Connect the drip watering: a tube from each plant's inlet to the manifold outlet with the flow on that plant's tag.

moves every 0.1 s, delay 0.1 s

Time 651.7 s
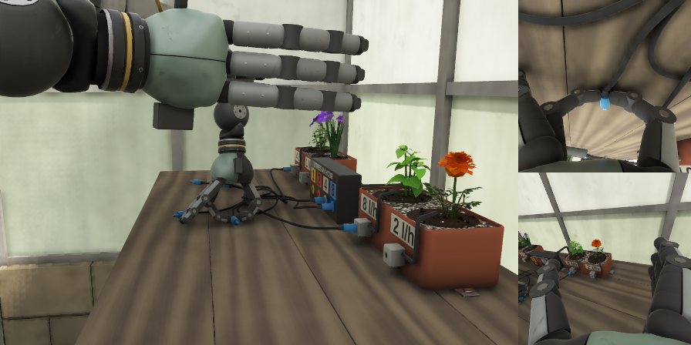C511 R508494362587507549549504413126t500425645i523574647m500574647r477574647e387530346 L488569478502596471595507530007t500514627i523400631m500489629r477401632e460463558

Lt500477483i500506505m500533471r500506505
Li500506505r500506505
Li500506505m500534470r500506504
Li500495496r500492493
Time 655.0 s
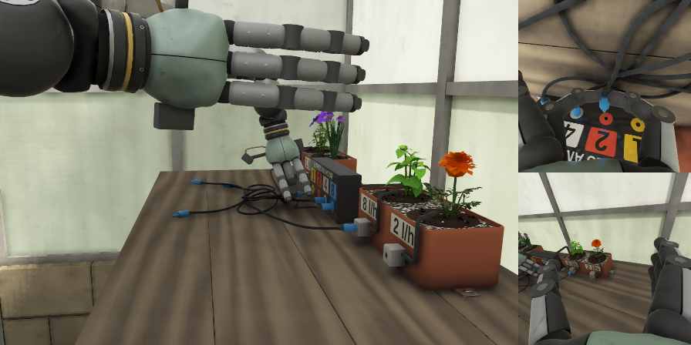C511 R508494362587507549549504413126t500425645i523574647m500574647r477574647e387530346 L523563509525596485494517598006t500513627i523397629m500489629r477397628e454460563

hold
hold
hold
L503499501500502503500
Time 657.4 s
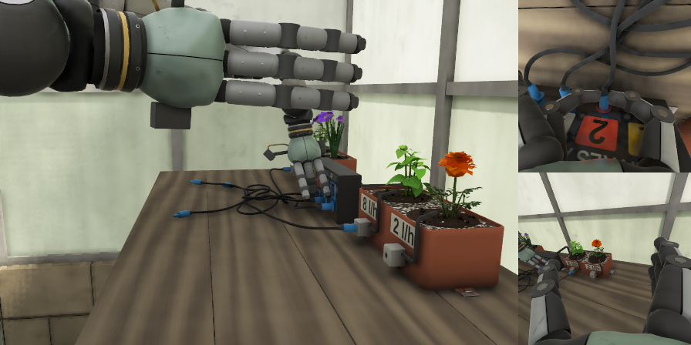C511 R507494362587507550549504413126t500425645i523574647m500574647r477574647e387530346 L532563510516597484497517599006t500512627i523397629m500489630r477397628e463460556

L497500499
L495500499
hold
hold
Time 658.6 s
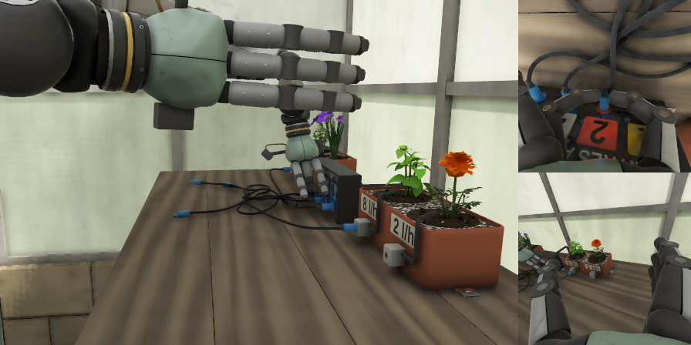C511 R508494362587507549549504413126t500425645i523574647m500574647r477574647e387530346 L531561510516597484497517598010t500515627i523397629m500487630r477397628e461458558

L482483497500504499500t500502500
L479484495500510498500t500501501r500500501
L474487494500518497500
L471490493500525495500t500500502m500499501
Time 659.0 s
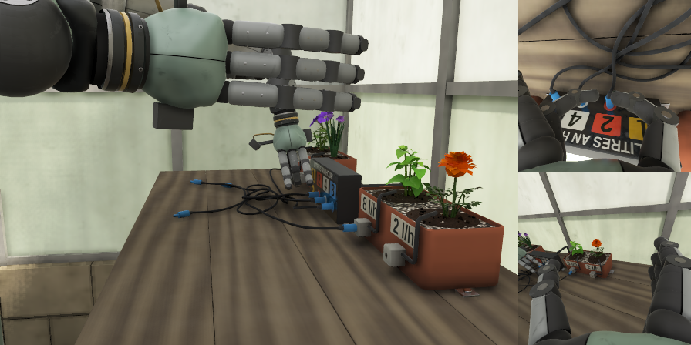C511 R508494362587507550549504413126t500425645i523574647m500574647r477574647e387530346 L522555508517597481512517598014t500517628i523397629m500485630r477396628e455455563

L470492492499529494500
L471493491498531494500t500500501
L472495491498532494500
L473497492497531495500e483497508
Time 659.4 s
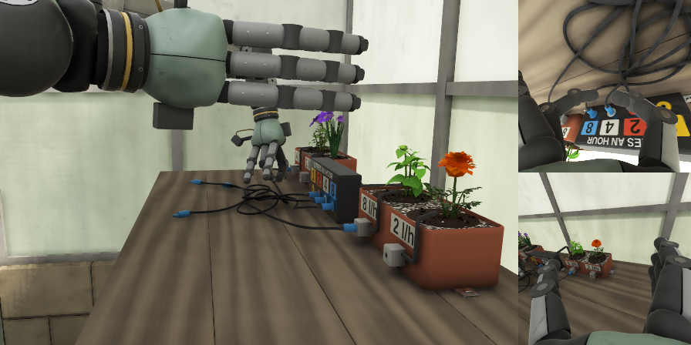C511 R508494362587507550549504413126t500425645i523574647m500574647r477574647e387530346 L511552505515595473551516585015t500517629i523397629m500485631r477397629e447455568

L475497492496531495500e487496506
L475497492496532495500
L475498492495532496500
L476499493495531497500
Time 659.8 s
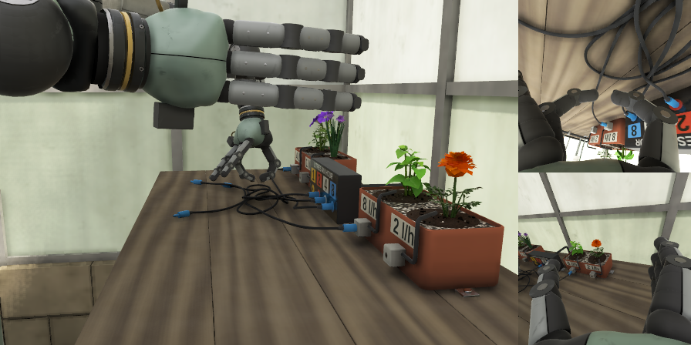C511 R508494362587507550549504413126t500425645i523574647m500574647r477574647e387530346 L498551502505592461588514546015t500517629i523397629m500485631r477397629e440454571

L476499492494531497500
L476500492494531498500
L476501492494531498500
L476501492494531499500e515496494
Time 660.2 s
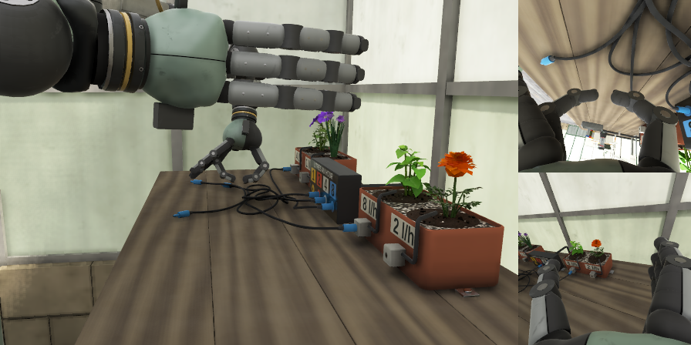C511 R508494362587507549549504413126t500425645i523574647m500574647r477574647e387530346 L488551498488588455599513500015t500517629i523397629m500485631r477397629e441454571

L474502491494531500500
L474503491494532501500
L473505491494531502500
L472507490494531502500
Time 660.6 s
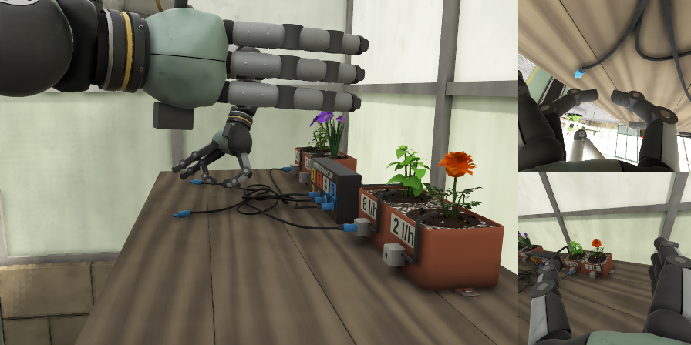C511 R508494362587507549549504413126t500425645i523574647m500574647r477574647e387530346 L476553495466584457588512453015t500517629i523397629m500485631r477397629e450453566

L472510491495528503500
L475512492496524503500
L481512493497516502500
L487511495499508500500
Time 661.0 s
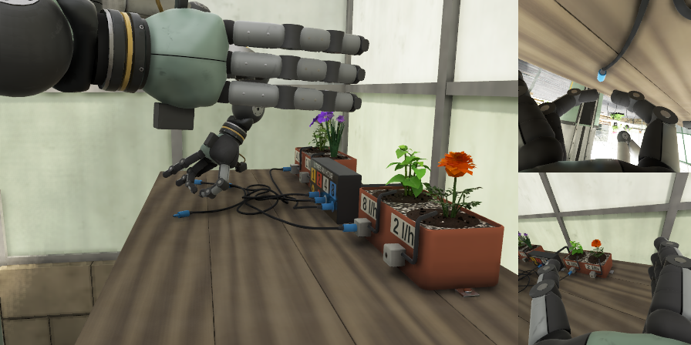C511 R508494362587507549549504413126t500425645i523574647m500574647r477574647e387530346 L465558491449579467565511425015t500517629i523397629m500485631r477397629e460456559

L493506498
L497501499500500500500
hold
hold
L496503499503501495500e500497501
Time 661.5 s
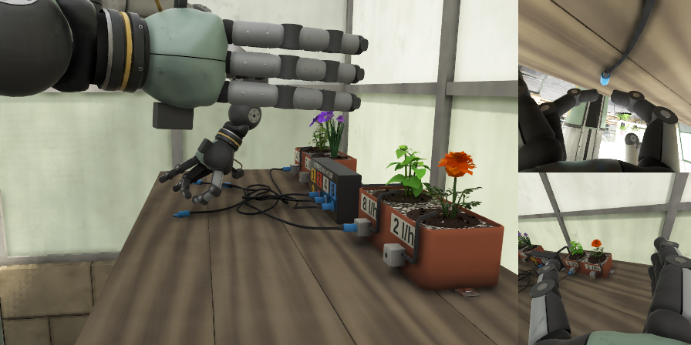C511 R508494362587507549549504413126t500425645i523574647m500574647r477574647e387530346 L464560491448580468564511424015t500517629i523397629m500485631r477397629e460457559

L494506498507502489500e498495502
L493507497509503486500
L494508497509503484500
L495509499509502485500
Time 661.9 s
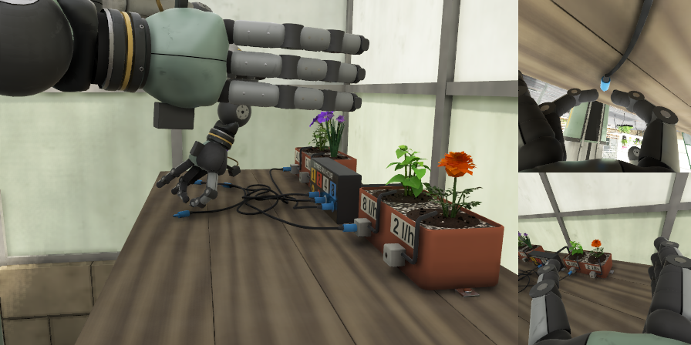C511 R508494362587507549549504413126t500425645i523574647m500574647r477574647e387530346 L462563490461589478562508422015t500517629i523397629m500485631r477397629e460456559

L497509499508502487500
L498511499505501492500
L498511500
L498507500
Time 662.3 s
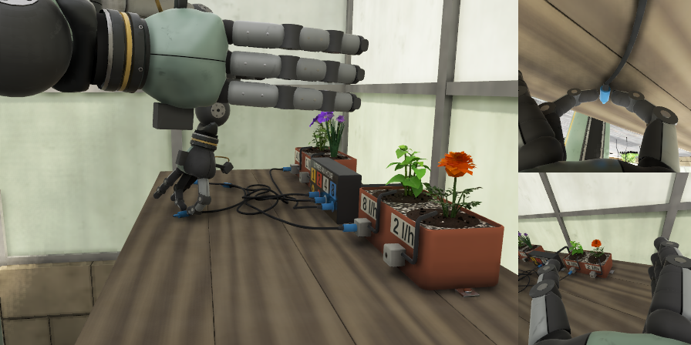C511 R508494362587507549549504413126t500425645i523574647m500574647r477574647e387530346 L461567490475596487562506422015t500517629i523397629m500485631r477397629e461457558

hold
hold
Lt500499501m500502500
Lt500496501m500505500
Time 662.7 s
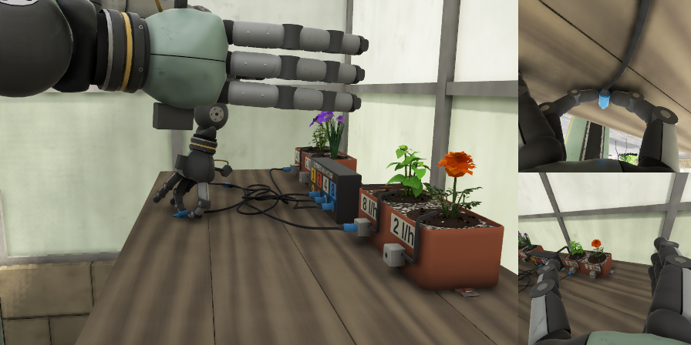C511 R508494362587507549549504413126t500425645i523574647m500574647r477574647e387530346 L461569490476596487562505422014t500517628i523397629m500485631r477397629e461458558

hold
Lt500499501m500501500
Lt500493496i500503503m500515491r500502502
Lt500484489i500506505m500528478r500505504
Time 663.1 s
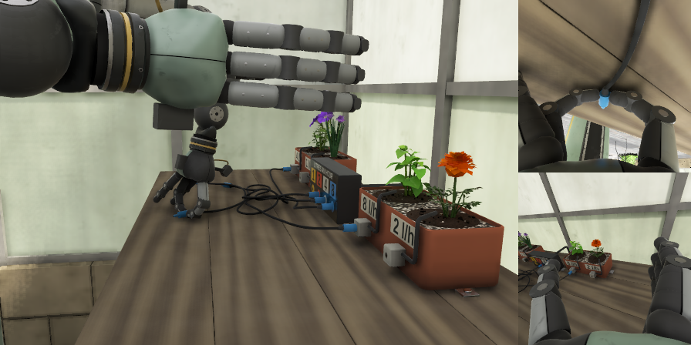C511 R508494362587507549549504413126t500425645i523574647m500574647r477574647e387530346 L461569490476596487562505422010t500515628i523397629m500487631r477397629e461458558

Lt500477482i500506505m500534466r500506505
Lt500478483i500506505m500533469r500506505
Lt500477483i500506505m500534469r500506505
Li500506505r500506505
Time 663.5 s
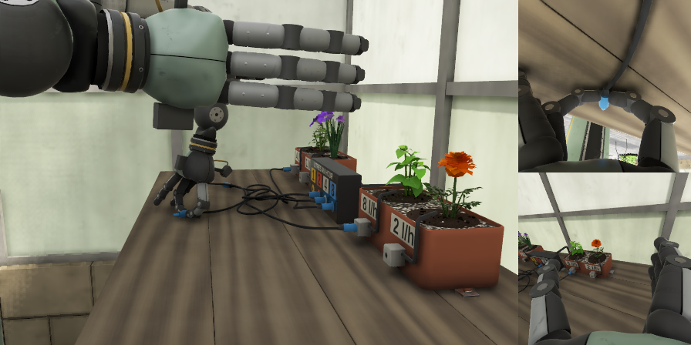C511 R508494362587507549549504413126t500425645i523574647m500574647r477574647e387530346 L461569490475596488562506422006t500513627i523400631m500489630r477404635e461458558

Li500506505m500535468r500507505
Li500497497r500492493
Li500494495r500488490
Li500492492
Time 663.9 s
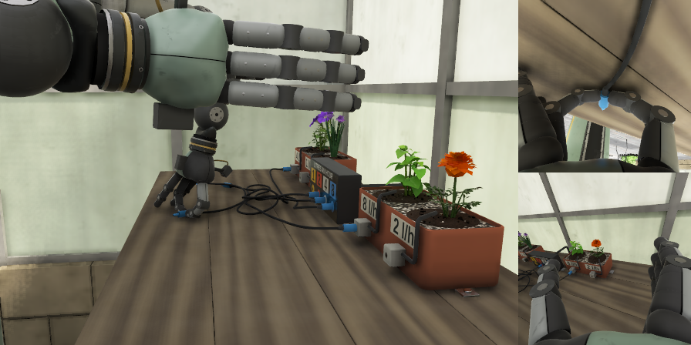C511 R508494362587507549549504413126t500425645i523574647m500574647r477574647e387530346 L461569490475596488562506422006t500513627i523398630m500489630r477402633e461458558

Li500495495
Li500501501
Li500502502
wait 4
L501492498
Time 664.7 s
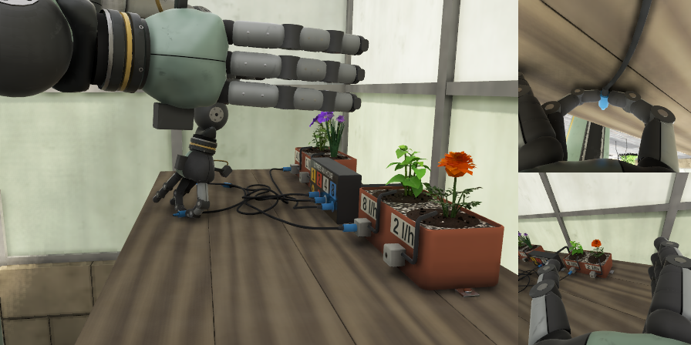C511 R508494362587507549549504413126t500425645i523574647m500574647r477574647e387530346 L461569490476596487562506422006t500513627i523397629m500489630r477396628e461458558

L504483495
L509478489500496500500
L513479483500490500500
L519482476500483500500e513491490
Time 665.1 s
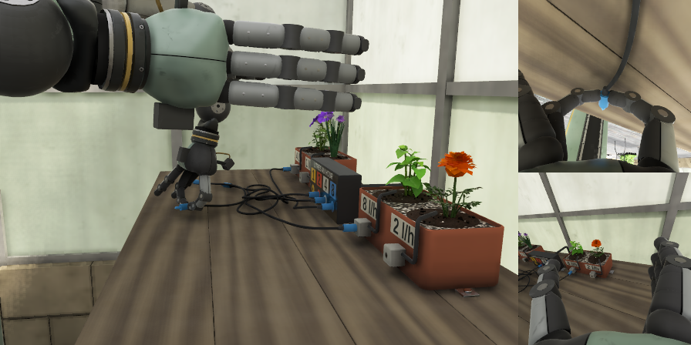C511 R508494362587507549549504413126t500425645i523574647m500574647r477574647e387530346 L464562487476596486565505425006t500513627i523397629m500489630r477396628e462455557

L524486471501478500500
L525490470501475500500
L524493471500474500500
L522495472500473500500
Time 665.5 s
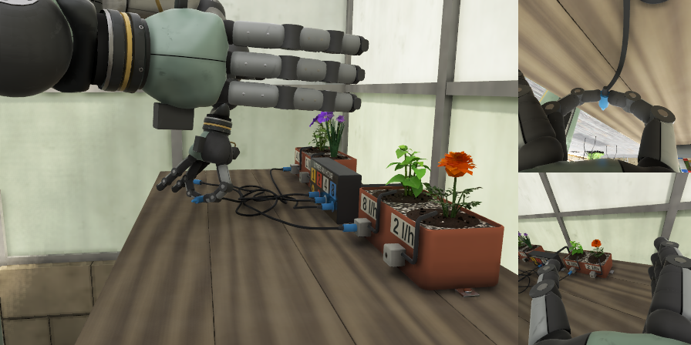C511 R508494362587507549549504413126t500425645i523574647m500574647r477574647e387530346 L474557474482596480587506451006t500513627i523397629m500489630r477396628e469454551

L522496474500473500500
L521498475500473500500
L521498475501473500500
L520499476501473500500
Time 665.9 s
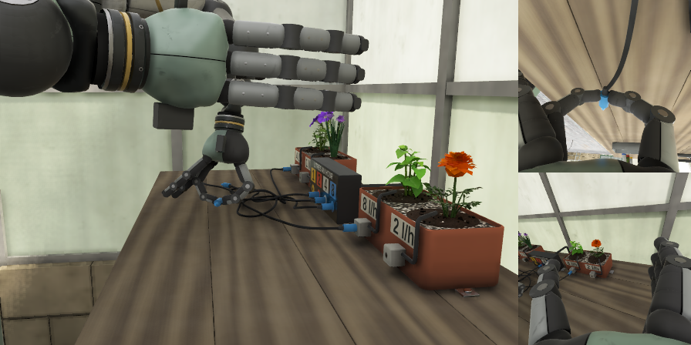C511 R508494362587507549549504413126t500425645i523574647m500574647r477574647e387530346 L484556463491596475599507489006t500513627i523397629m500489630r477396628e474456545

L519500477500474500500e513503482
L519499477500474500500
L519499477501473500500
L518500477501473500500
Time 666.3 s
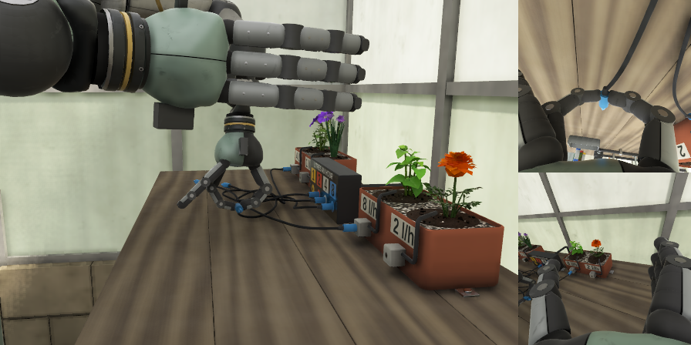C511 R508494362587507549549504413126t500425645i523574647m500574647r477574647e387530346 L492555453499597474597507524006t500513627i523397629m500489630r477396628e478457539

L519500477500473500500
L519500477500473500500
L519500477500473500500
L520501477500473501500
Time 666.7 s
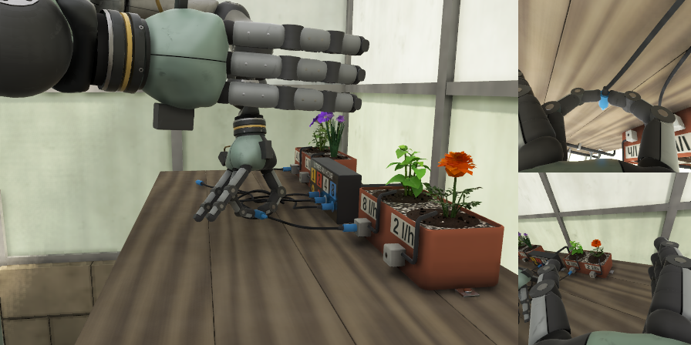C511 R508494362587507549549504413126t500425645i523574647m500574647r477574647e387530346 L502556441510597477576507565006t500513627i523397629m500489630r477396628e485461526

L521501476500474501500
L521501476500473500500e512503463
L521502475500473500500
L523502475500474500500
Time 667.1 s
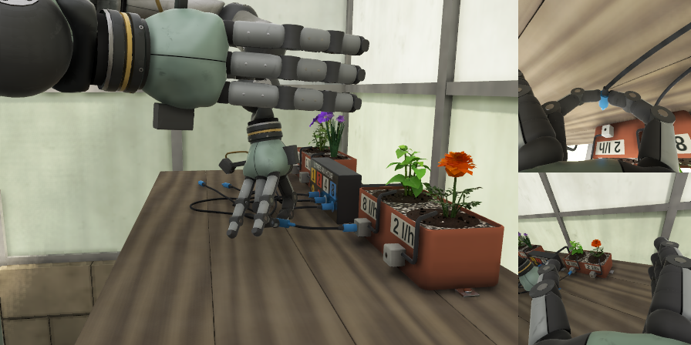C511 R508494362587507549549504413126t500425645i523574647m500574647r477574647e387530346 L512557431517597483544508589006t500513627i523397629m500489630r477396628e490464511

L524503473500474500500
L527504472500474500500
L529505472500474500500
L527507475500478500500
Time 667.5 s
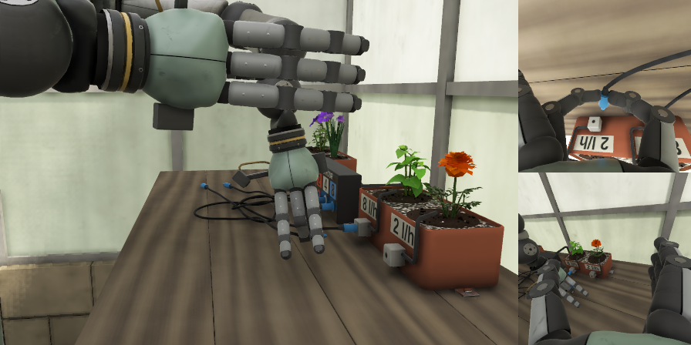C511 R508494362587507549549504413126t500425645i523574647m500574647r477574647e387530346 L523559419521597491506508599006t500513627i523397629m500489630r477396628e492467491

L525508479499484500500
L521509487499492499500
L516509494
L509505498
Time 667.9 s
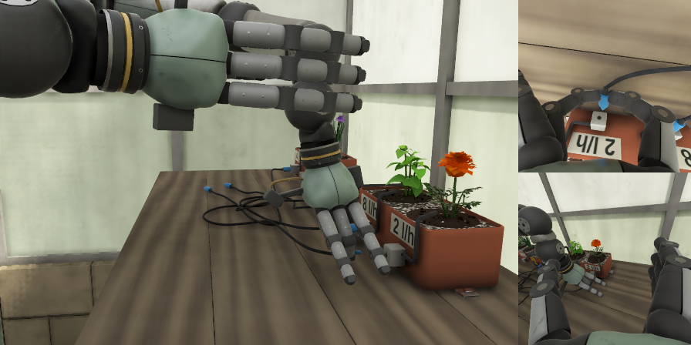C511 R508494362587507549549504413126t500425645i523574647m500574647r477574647e387530346 L532562411522597495486508599006t500513627i523397629m500489630r477396628e491469480

hold
hold
hold
hold
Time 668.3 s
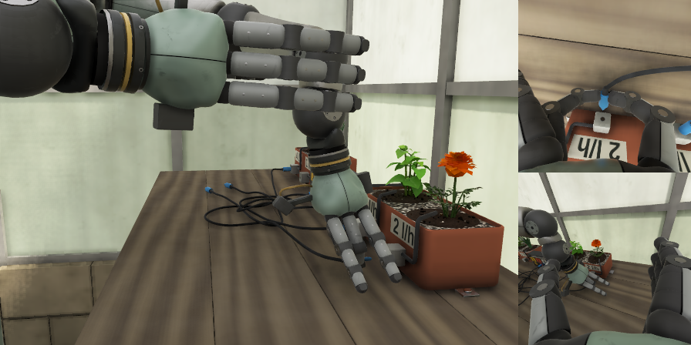C511 R508494362587507550549504413126t500425645i523574647m500574647r477574647e387530346 L535564410523597494487509599006t500513627i523397629m500489630r477396628e490470478

hold
L499499502
hold
hold
hold
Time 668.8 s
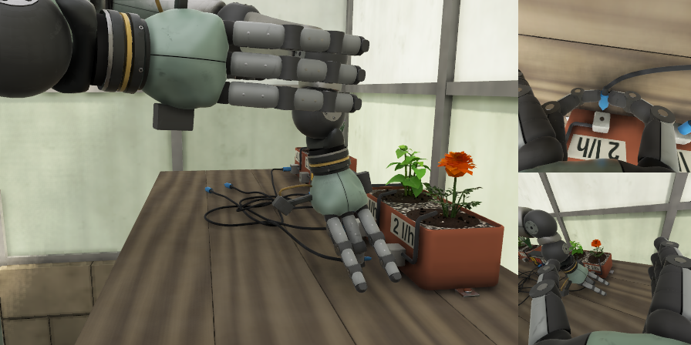C511 R508494362587507549549504413126t500425645i523574647m500574647r477574647e387530346 L535564410523597494487509599006t500513627i523397629m500489630r477396628e490470479

L503498502
L508497503
L510497503
L509497502
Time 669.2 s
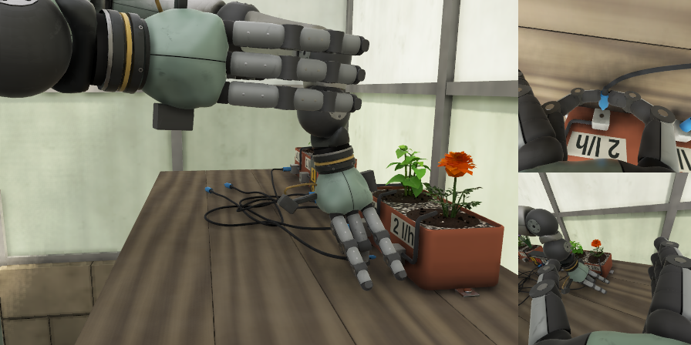C511 R508494362587507549549504413126t500425645i523574647m500574647r477574647e387530346 L537563411523597494487509599006t500513627i523397629m500489630r477396628e490470479

L507498502
L507499502
L506499502
L505499501
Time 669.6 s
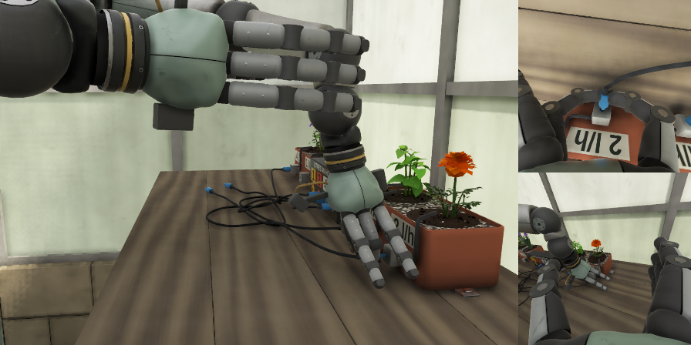C511 R508494362587507549549504413126t500425645i523574647m500574647r477574647e387530346 L541563412523597494487509599006t500513627i523397629m500489630r477396628e490469477

L504498502
L505498503
L508498504
L511499504
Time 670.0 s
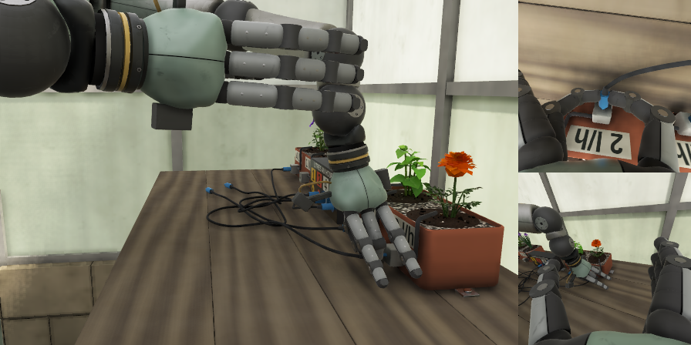C511 R508494362587507549549504413126t500425645i523574647m500574647r477574647e387530346 L543563412522597494487509599006t500513627i523397629m500489630r477396628e490469476

L511499505
L513497506
L515497507
L517498508
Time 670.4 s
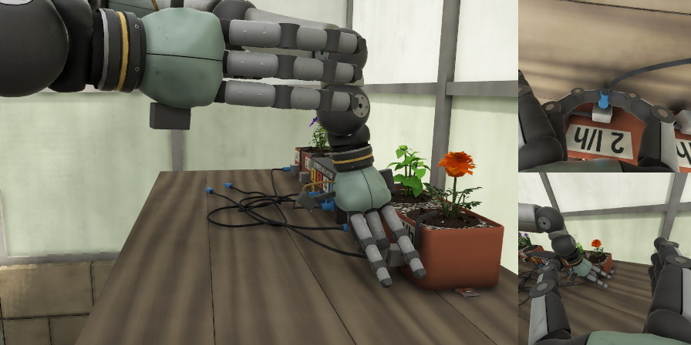C511 R507494362587507549549504413126t500425645i523574647m500574647r477574647e387530346 L544563412522597494488509599006t500513627i523397629m500489630r477396628e490469475

L514499507501499499500
hold
hold
hold
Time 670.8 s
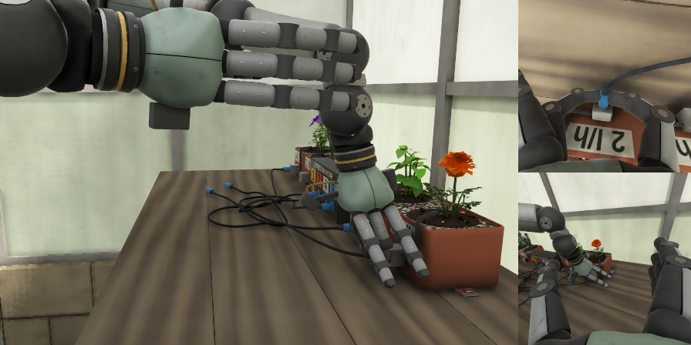C511 R507494362587507549549504413126t500425645i523574647m500574647r477574647e387530346 L544563412522597495488508599006t500512627i523397629m500489630r477396628e490469474

L507498504
L501499501
L497499501
L495500501
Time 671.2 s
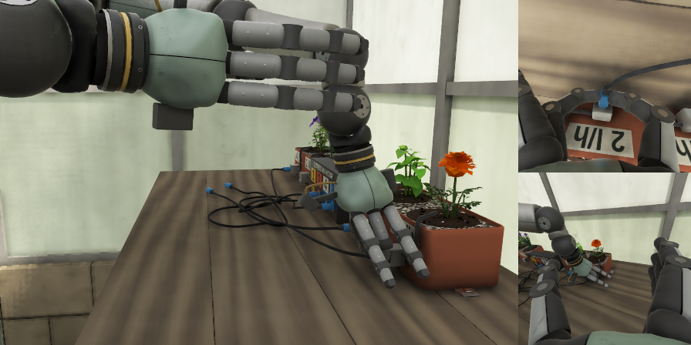C511 R508494362587507550549504413126t500425645i523574647m500574647r477574647e387530346 L544563412523597495487508599006t500512627i523397629m500489630r477396628e490469475

hold
hold
hold
hold
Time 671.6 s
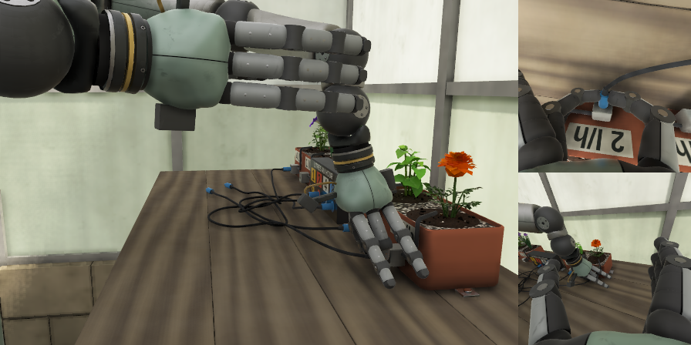C511 R508494362587507549549504413126t500425645i523574647m500574647r477574647e387530346 L544563412523597495487508599006t500512627i523397629m500489630r477396628e490469475

L498499501t500483488m500529477
L499499501t500494496m500512494
Lt500501500m500501500
L498499501m500501500
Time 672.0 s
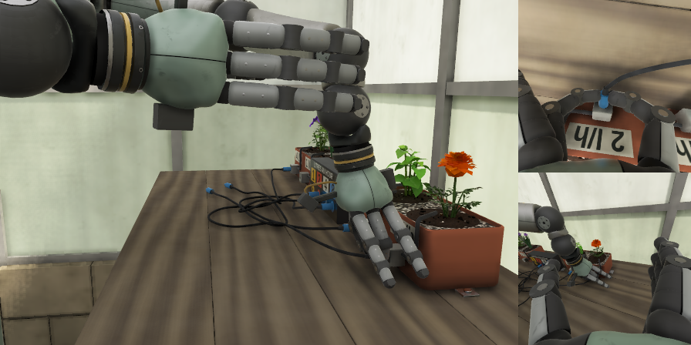C511 R508494362587507549549504413126t500425645i523574647m500574647r477574647e387530346 L544563412523597495487508599008t500514628i523397629m500488631r477396628e490469475

L497498501m500500499
L496497501t500500499m500500499e501495500
L492491500t500503499m500498499
L486484501
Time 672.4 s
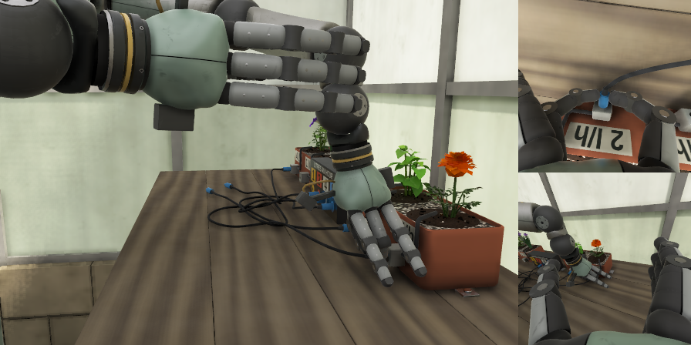C511 R508494362587507550549504413126t500425645i523574647m500574647r477574647e387530346 L543561412523597495487508599011t500515627i523397629m500486631r477396628e491467476

L477478506m500498500
L471475513t500501501r500501501
L469477524e504481536
L470482534t500500502e503474540
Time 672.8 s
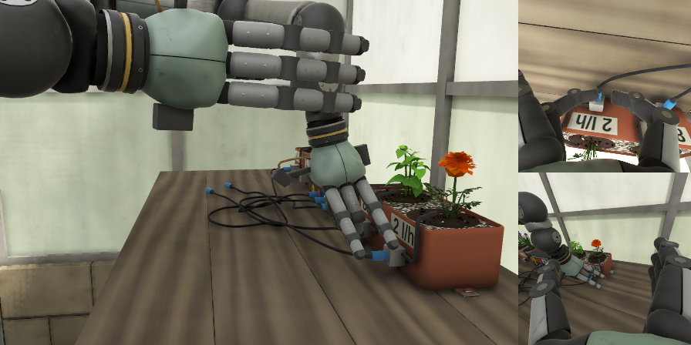C511 R508494362587507550549504413126t500425645i523574647m500574647r477574647e387530346 L532552417524597495487508599015t500517627i523397629m500485631r477397629e493462488

L473487541501501500500e501473539
L476490544
L480490545502501500500e495483539
L482491546e493478537
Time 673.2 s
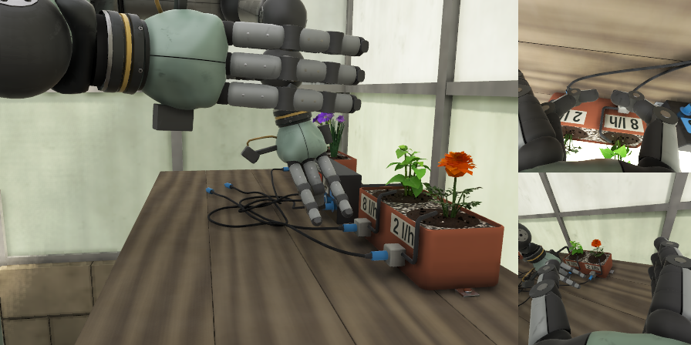C511 R508494362587507550549504413126t500425645i523574647m500574647r477574647e387530346 L523547433524597496488507599015t500517629i523397629m500485631r477397629e493454502

L482493546502501500500e490483538
L481494547502501500500e487492541
L482495546502501500500e485495540
L483495547502502500500e482493540
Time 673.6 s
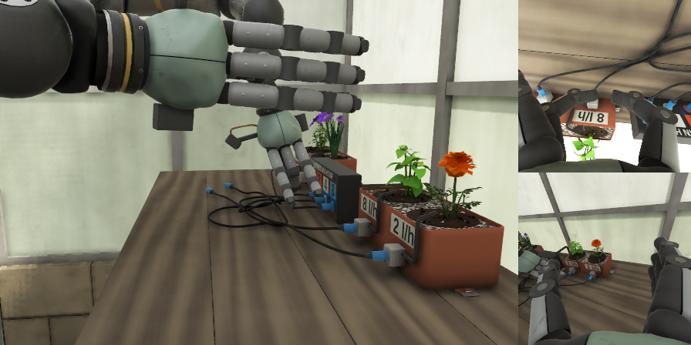C511 R508494362587507550549504413126t500425645i523574647m500574647r477574647e387530346 L516544453525597498490505599015t500517629i523397629m500485631r477397629e488448520

L483495546502502499500
L483495546502501499500
L483495547502501500500
L484495546502501500500
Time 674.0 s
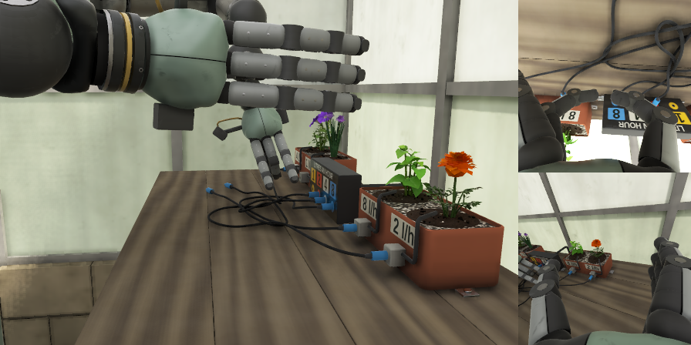C511 R508494362587507550549504413126t500425645i523574647m500574647r477574647e387530346 L509542473526596500492502600015t500517629i523397629m500485631r477397629e479445538

L484496544e468498536
L485497541501501499500e465498535
L488497533501501499500e471500526
L490498524e478501518
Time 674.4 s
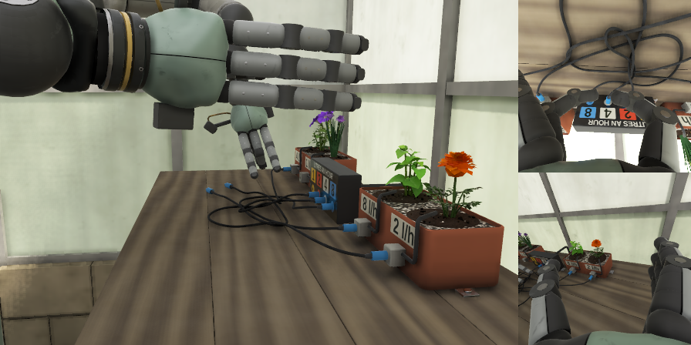C511 R508494362587507550549504413126t500425645i523574647m500574647r477574647e387530346 L502541494528596501494501600015t500517629i523397629m500485631r477397629e461445558

L494499512
L498499504
hold
hold
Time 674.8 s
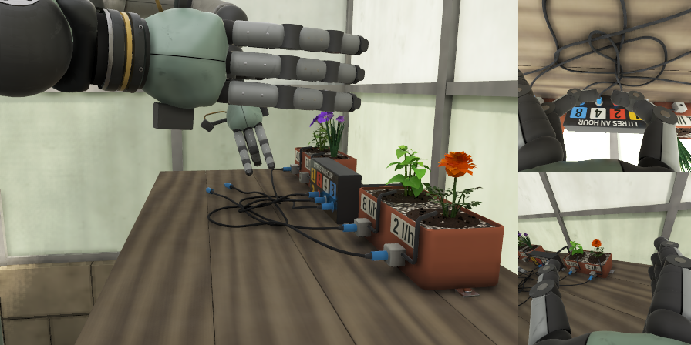C511 R508494362587507549549504413126t500425645i523574647m500574647r477574647e387530346 L501541497527596501494500600015t500517629i523397629m500485631r477397629e458445561

hold
hold
B500503503
B501512512
B501525525
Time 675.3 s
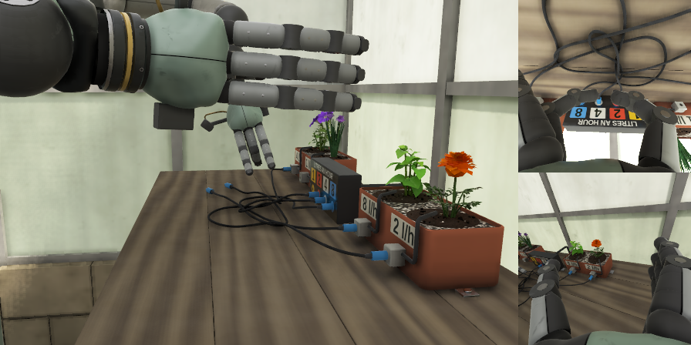C511 R508494363586507550550504413126t500425645i523574647m500574647r477574647e387530347 L501541498527596502494500600015t500517629i523397629m500485631r477397629e458445561

B502539538
B502549548
B501557555
B500561560
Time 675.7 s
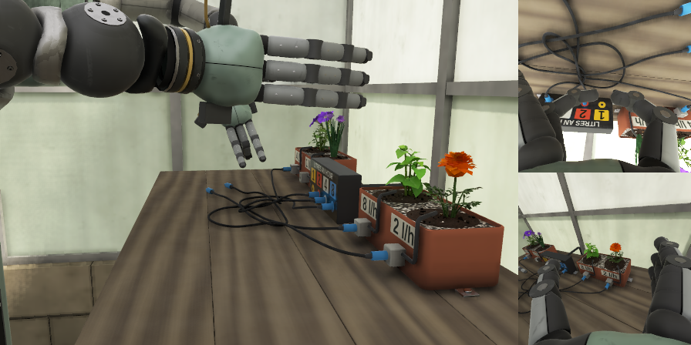C511 R515494397579507561560504420126t500425645i523574647m500574647r477574647e399530369 L491541530527596505481500598015t500517629i523397629m500485631r477397629e436445591

B501562562
B501560561
B501554555
B501546547
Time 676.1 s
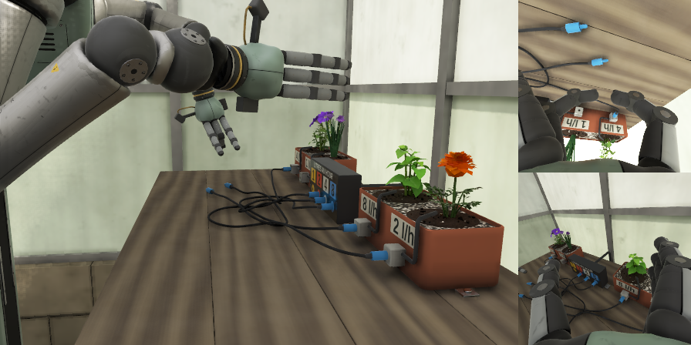C511 R517494447567507574574504433126t500425645i523574647m500574647r477574647e408530397 L469541573525596510463500593015t500517629i523397629m500485631r477397629e405445622

B501536537
B501525525
B500512512
hold
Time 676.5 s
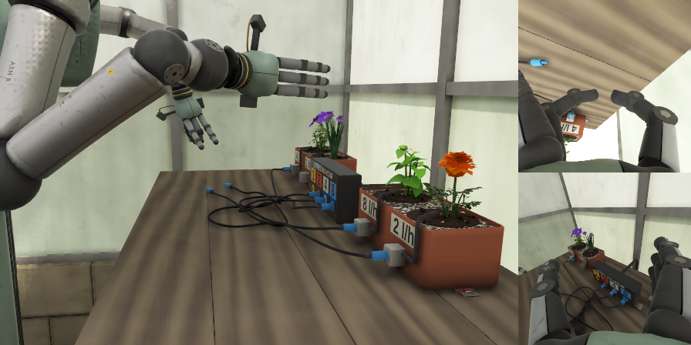C511 R514494473560507580580503440126t500425645i523574647m500574647r477574647e410530409 L454541593525596512455501589015t500517629i523397629m500485631r477397629e390445633

hold
hold
hold
hold
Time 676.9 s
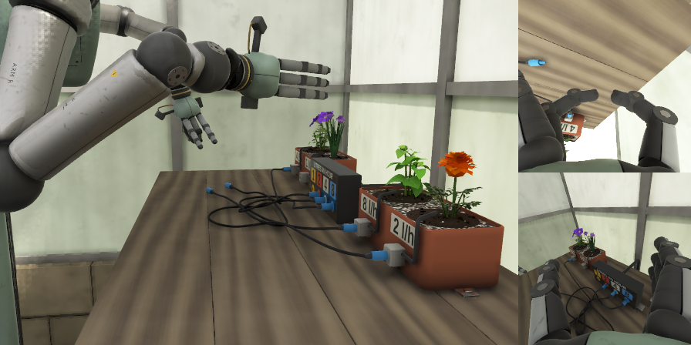C511 R515495472559507580580504440126t500425645i523574647m500574647r477574647e410530409 L454540593524596513454500589015t500517629i523397629m500485631r477397629e389445634

hold
hold
hold
hold
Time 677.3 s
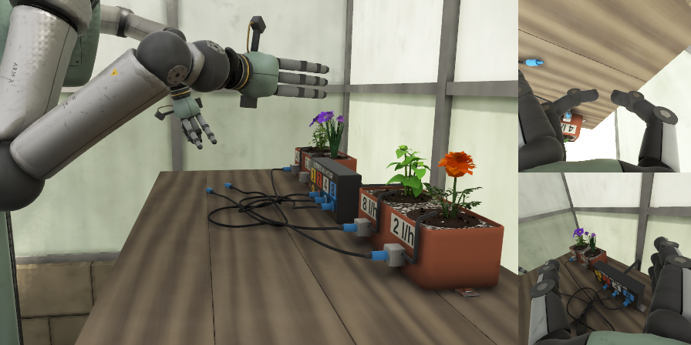C511 R514494473559507580580504440126t500425645i523574647m500574647r477574647e410530409 L454541594524596512454500589015t500517629i523397629m500485631r477397629e389445634

Ri500504499r500504499
Ri500512494r500512494
Ri500518490r500518490
Ri500517490r500517490
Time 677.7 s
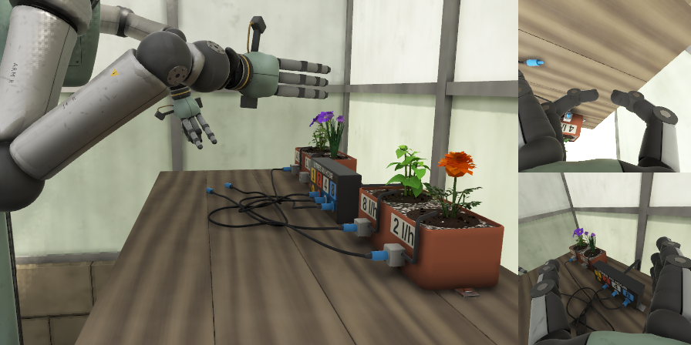C511 R514494473559507580580504440126t500425645i523581644m500574647r477581644e410530409 L454541594524596512454500589015t500517629i523397629m500485631r477397629e389445634

Ri500513491r500513491
Ri500511492r500511492
Ri500509493r500509493
hold
